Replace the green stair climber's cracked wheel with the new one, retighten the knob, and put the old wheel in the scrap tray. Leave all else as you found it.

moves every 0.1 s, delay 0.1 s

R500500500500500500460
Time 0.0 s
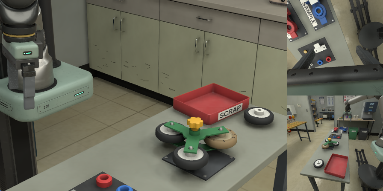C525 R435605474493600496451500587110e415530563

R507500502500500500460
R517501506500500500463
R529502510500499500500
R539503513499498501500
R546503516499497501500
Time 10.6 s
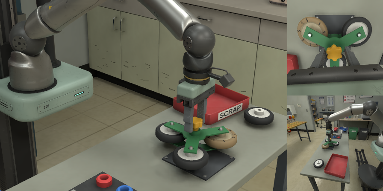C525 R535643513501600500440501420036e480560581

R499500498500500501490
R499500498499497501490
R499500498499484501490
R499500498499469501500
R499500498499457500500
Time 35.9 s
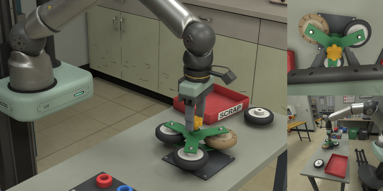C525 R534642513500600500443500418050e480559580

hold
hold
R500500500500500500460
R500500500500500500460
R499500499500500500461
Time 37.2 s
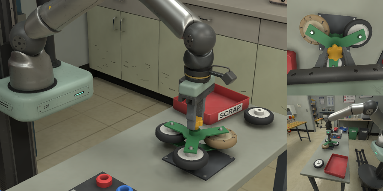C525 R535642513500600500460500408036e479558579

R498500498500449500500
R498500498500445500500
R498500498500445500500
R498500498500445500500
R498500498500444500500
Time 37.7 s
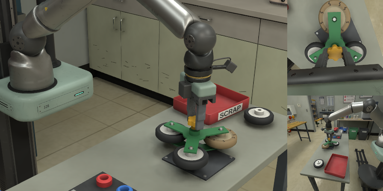C525 R535642513500600500555500416036e474556574

R498500498500444500500
R498500498500445500500
R498501498500445500500
R499501498500444500500
R499501498500444500500
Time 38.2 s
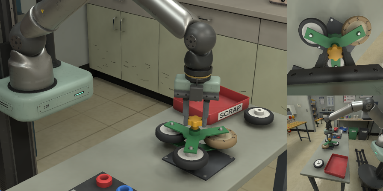C525 R535642513500600500600500505036e470554568

R499501498500445500500
R499501498500445500500
R499501498500444500500
R499501498500444500500
R499501498500444500500
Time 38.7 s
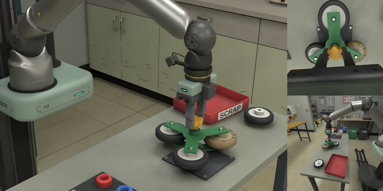C525 R534642513500600500547500588036e465554563

R499501498500444500500
R499501498500444500500
R499501498500445500500
R499501498500445500500
R499501498500444500500
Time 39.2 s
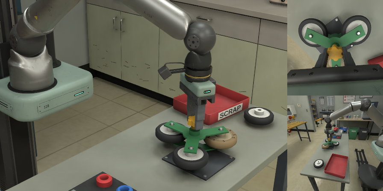C525 R534642513500600500457500590036e462554558

R499501499500444500500
R499501499500445500500
R499501499500445500500
R499501499500444500500
R499501499500444500500
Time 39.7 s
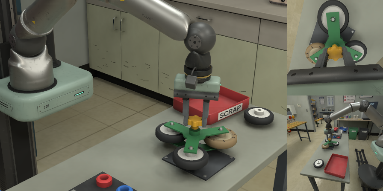C525 R535642513500600500400500498036e457556551

R499501499500444500500
R499501499500447500500
R499501499500457500500
R498501499500469500500
R498501499500483500500
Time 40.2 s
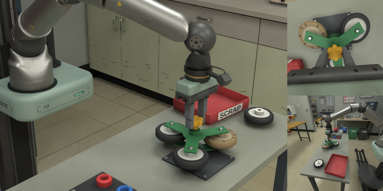C525 R535642513500600500435500424036e454559546

hold
hold
R498499499
R498497499
R498496499
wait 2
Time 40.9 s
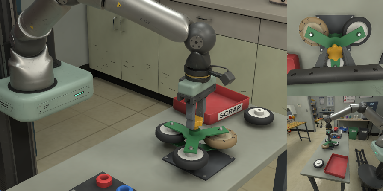C525 R535642513500600500439500420036e453559545

R498498499
R498500499500500500514
hold
R499500499
hold
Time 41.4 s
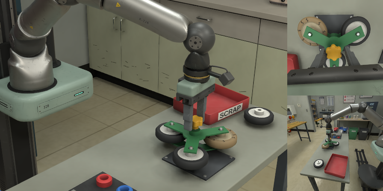C525 R534642512500600500439500421050e453559545

R501500500500502500500
R501500500500514500500
R500501501500527500500
R500500500500538500500
R500500500500544500500
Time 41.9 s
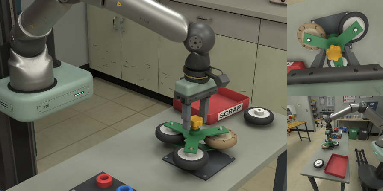C525 R534642512501600500415500448050e455558547

R500500500500546500500
R500500501500547500500
R500500500500548500500
R500500500500548501500
R500500500500547501500
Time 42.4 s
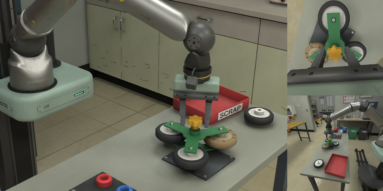C525 R534642512500600500406500534050e458555553

R500500500500547500500
R500499499500547500500
R500500500500547500500
R500500500500548500500
R500500500500548500500
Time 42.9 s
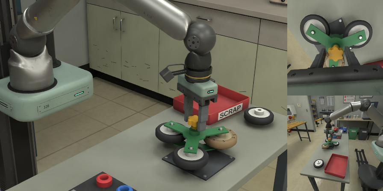C525 R534642512500600500468500595050e462554558

R500500500500547500500
R500500500500546500500
R500500500500542500500
R500500500500536500500
R500500500500526500500
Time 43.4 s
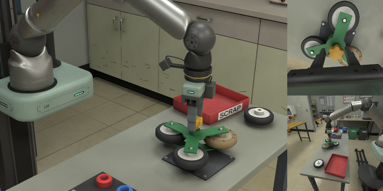C525 R534642512500600500547500588050e465554563

R500500500500517500500
R500500500500508500500
R500500501500502500500
hold
R500500500500500500460
